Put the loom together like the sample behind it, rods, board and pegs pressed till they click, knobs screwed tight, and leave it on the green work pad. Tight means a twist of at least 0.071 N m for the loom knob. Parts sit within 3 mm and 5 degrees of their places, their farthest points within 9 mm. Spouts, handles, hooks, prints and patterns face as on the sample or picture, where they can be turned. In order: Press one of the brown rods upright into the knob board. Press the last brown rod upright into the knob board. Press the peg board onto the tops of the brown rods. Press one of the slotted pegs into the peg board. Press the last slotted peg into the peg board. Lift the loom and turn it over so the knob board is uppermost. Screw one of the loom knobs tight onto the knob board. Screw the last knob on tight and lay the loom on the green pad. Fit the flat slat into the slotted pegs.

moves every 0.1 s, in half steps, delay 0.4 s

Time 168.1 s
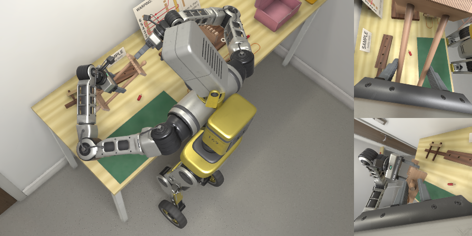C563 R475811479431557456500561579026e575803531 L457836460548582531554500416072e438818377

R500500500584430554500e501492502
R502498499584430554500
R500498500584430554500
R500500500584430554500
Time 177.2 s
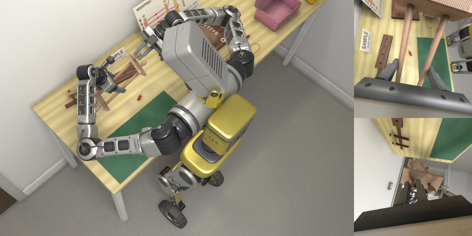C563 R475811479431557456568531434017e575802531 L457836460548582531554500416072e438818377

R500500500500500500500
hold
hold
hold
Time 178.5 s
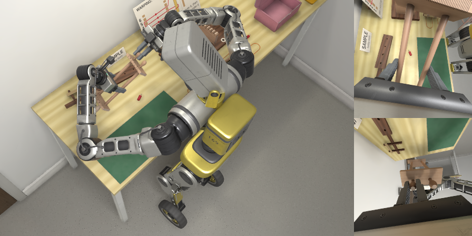C563 R475811479431557456561512421017e575802531 L457836460548582531554500416072e438818377

R500500500584430554500
R500502500584430554500
R500500500584430554500
R500500500584432554500
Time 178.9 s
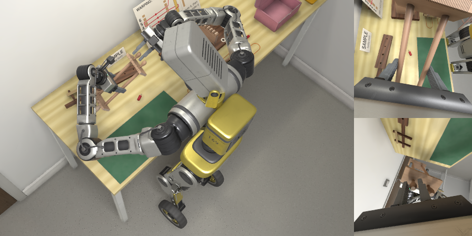C563 R475811479431557456572555458026e575802531 L457836460548582531554500416072e438818377

R500500500584432554500
R502500499584430554500
R500500500584430554500
R500500500584430554500
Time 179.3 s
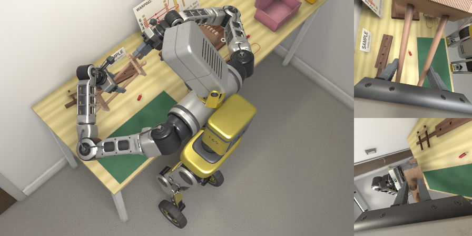C563 R475811479431557456545582535026e575803531 L457836460548582531554500416072e438818377

R500500500584430554500e503496501
R500500500584430552500
R500500500584432554500
R500500500582430554500
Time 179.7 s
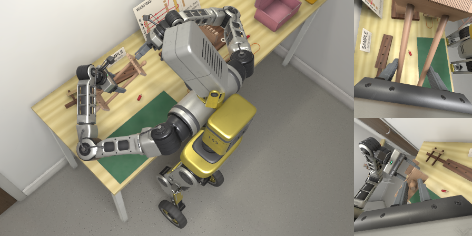C563 R475811479431557456484548586026e575803531 L457836460548582531554500416072e438818377

R500500500584430554500
R500500500584430554500
R502500499584430554500
R500500500584430554500
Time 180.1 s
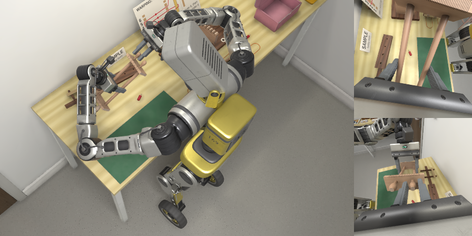C563 R475811479431557456435478573026e575803531 L457836460548582531554500416072e438818377

R500500500581434551500
R500500500567446541500
R500498500545462530483
R500498500509492507500e503494501
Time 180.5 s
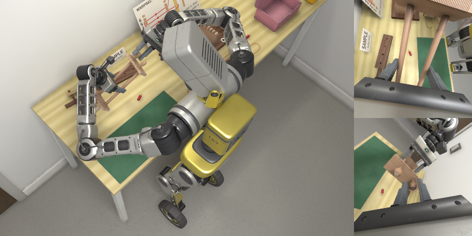C563 R475811479431557456434425505026e575804531 L457836460548582531554500416072e438818377

R500500500474522482500
R500500500444546464500
R500502500424562452500
R500500500418568447500
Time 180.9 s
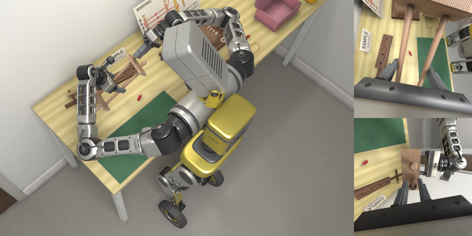C563 R475811479431557456469422446026e575804531 L457836460548582531554500416072e438818377

R502500499416568446500
R500500500416570446500
R500500500416570446500e503496501
R500500500416570446500
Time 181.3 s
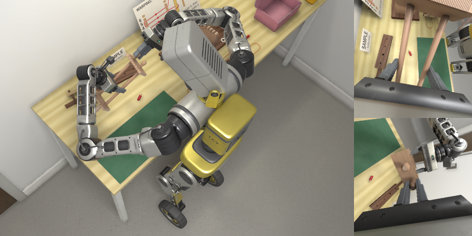C563 R475811479431557456441420488016e575804531 L457836460549582531554500416072e438818376

R500500500416570446500
R500500500416568446500
R500500500416568446500
R500500500416570446500e501492502
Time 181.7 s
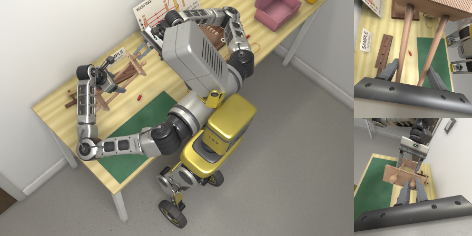C563 R475811479431557456430463562016e575803531 L457836460549582531554500416072e438818376

R500498500416570446500
R500498500416570448500
R500498500416570448500
R500500500416570446500
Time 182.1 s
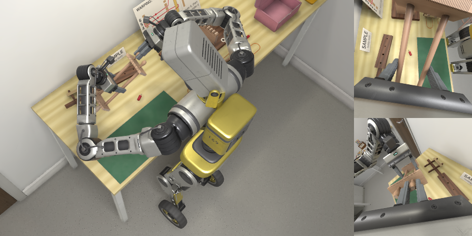C563 R475811479431557456471534589016e575803531 L457836460548582531555500416072e438818376

R500500500416570446500
R500500500416570446500
R500500500416570448500
R500500500416570448500e503492501
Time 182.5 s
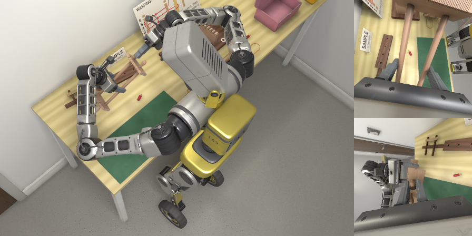C563 R475811479431557456534579551017e575802531 L457836460548582531554500416072e438818377

R501498502419568449500
R501498502433556459500
R501500502450540470500
R500500500473522485500
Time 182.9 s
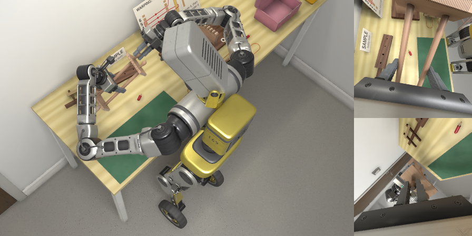C563 R475811479431558456571565474017e575803531 L457836460548582531554500416072e438818377

R500500500
R500500500500502500500
hold
hold
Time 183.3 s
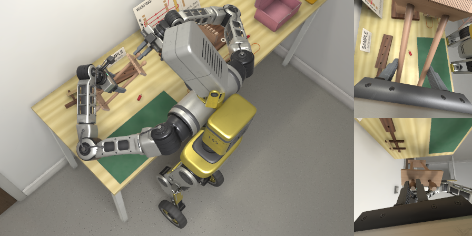C563 R475811479431558456563517424017e575802531 L457836460548582531554500416072e438818377

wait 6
R501500502517486511510
R501500502537470525509
R500500500559452538500
R499498498573440547500
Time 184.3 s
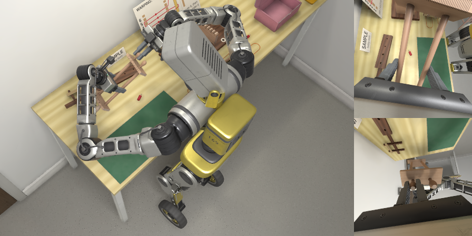C563 R475811479431557456561513422017e575802531 L457836460548582531554500416072e438818377

R499498498582432553500
R500500500584430554500
R500500500584430554500
R500500500584432554500
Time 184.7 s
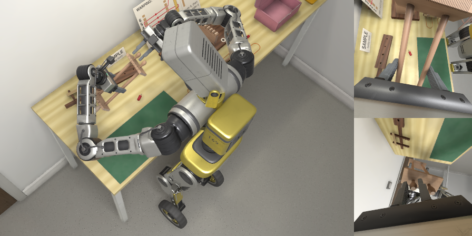C563 R475811479431557456572548449027e576802531 L457836460548582531554500416072e438818377

R500500500584432554500e503496501
R500500500584430554500
R500500500584430554500
R500500500584430554500
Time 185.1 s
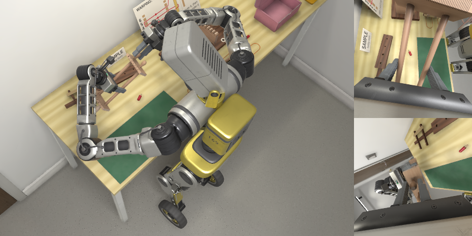C563 R475811479431557456551582526026e575803531 L457836460548582531554500416072e438818377

R502500499584430554500
R500500500582430554500
R500500500582430554500
R500500500584430554500
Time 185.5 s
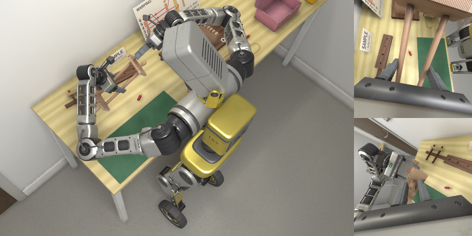C563 R475811479431557456493555583026e575803531 L457836460548582531554500416072e438818377

R500500500584432554500e503496501
R500500500584432554500
R500500500584430554500
R500500500584430554500
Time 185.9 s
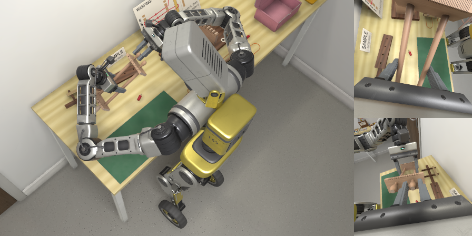C563 R475811479431557455439487578026e575804531 L457836460548582531554500416072e438818377

R500500500584430554500
R502500499581434551500
R500500500567446541500
R500500500545462530483
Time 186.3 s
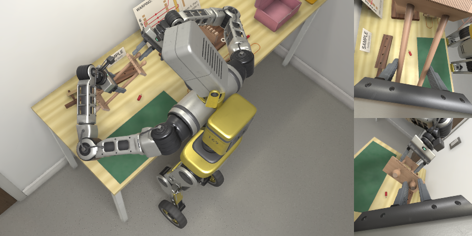C563 R475811479431557455431429515026e575803531 L457836460548582531554500416072e438818377

R500500500509492507500
R500498500475522484500
R500498500444546464500e501492502
R500500500424562452500
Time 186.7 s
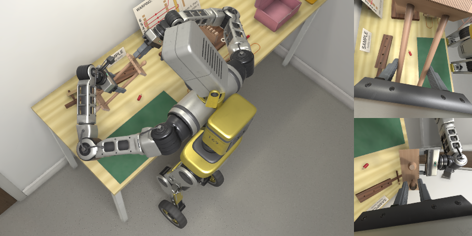C563 R475811479431557456466421449021e575804531 L457836460548582531554500416072e438818377

R500500500416568448500
R500500500416570448500
R500500500416570446500
R500498500416570446500
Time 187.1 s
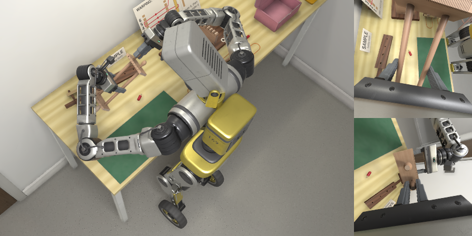C563 R475811479431557456446419478016e575803531 L457836460548582531554500416072e438818377

R500500500416570446500
R500500500416570448500
R500500500416570448500e505494502
R500498500416570448500
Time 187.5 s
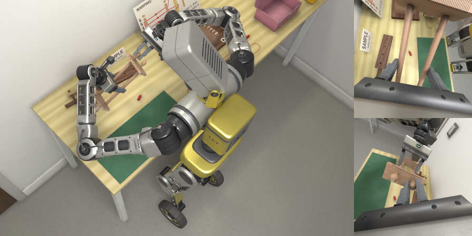C563 R475811479431557456428456554016e575803531 L457836460548582531554500416072e438818377

R501498502416570446500
R501498502416570446500
R501500502416570446500
R500500500416570446500
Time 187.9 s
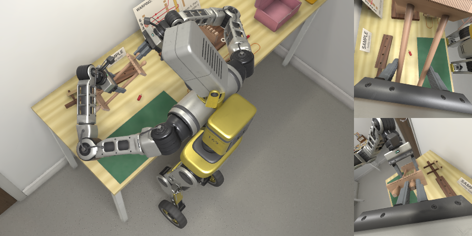C563 R475811479431557456464526590016e575803531 L457836460549582531554500416072e438818377

R500500500416570446500
R500500500416570446500
R500500500416570448500e503492501
R501498502416568448500
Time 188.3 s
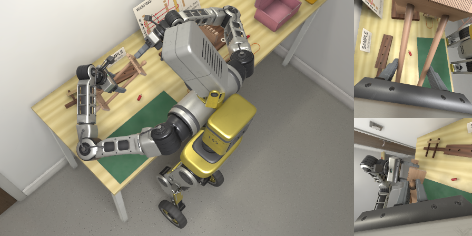C563 R475811479431557456526577558016e575803531 L457836460548582531554500416072e438818377

R501498502416568446500
R501500502418568447500
R500500500433556457500
R502500499452540469500
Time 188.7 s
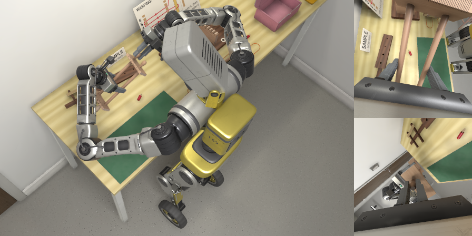C563 R475811479431557456569571483016e575802531 L457836460548582531554500416072e438818377

R500498500475522484500
R500498500492508495500
hold
hold
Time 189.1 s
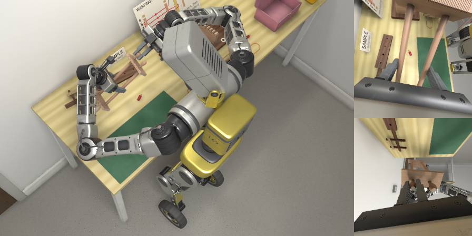C563 R475811479431557456565521427016e575802531 L457836460548582531554500416072e438818377

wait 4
R501500502517486511510
R501500502537470525509
R501500502559452538500
R502500499573438547500
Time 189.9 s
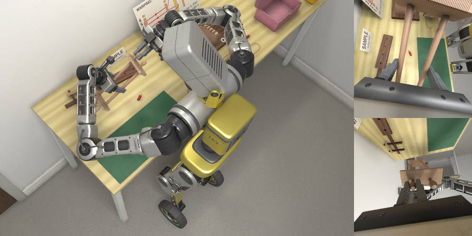C563 R475811479431558456561512422016e575802531 L457836460548582531554500416072e438818377

R501500497582432553500
R500500500584430554500e503496501
R500500500584430554500
R500500500584432554500
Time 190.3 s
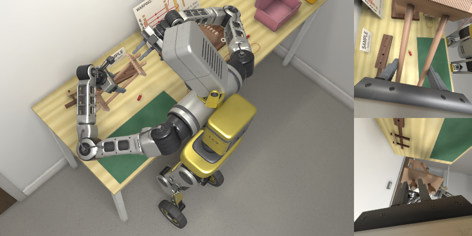C563 R475811479431557456572548449025e575802531 L457836460548582531554500416072e438818377

R500500500584430554500
R500500500584430554500
R500500500582430554500
R500500500582430554500
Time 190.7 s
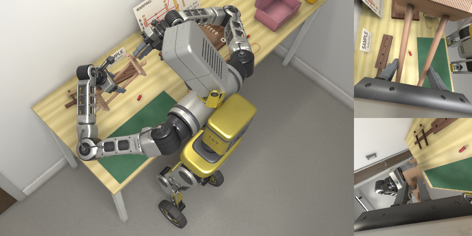C563 R475811479431557456552582526025e575802531 L457836460548582531554500416072e438818376

R500500500584430554500
R500500500584432554500
R500500500584432554500e503498501
R500500500584430554500
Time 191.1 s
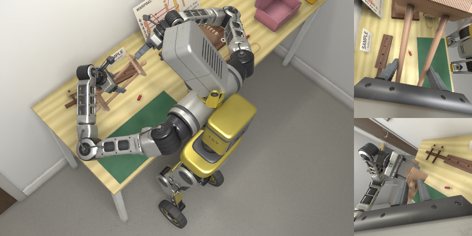C563 R475811479431557455492555583025e575803531 L457836460548582531554500416072e438818376

R500498500584430554500
R500500500584430554500
R500500500584430554500
R500500500584430554500
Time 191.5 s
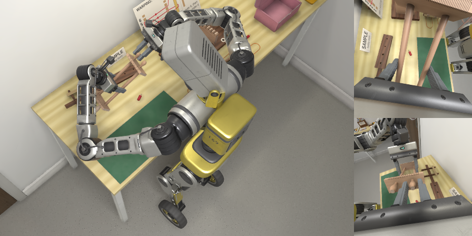C563 R475811479431557456439487579025e575803531 L457836460548582531554500416072e438818376

R500500500584430554500
R500500500581432551500e501494502
R500500500567444541500
R500500500545462530483
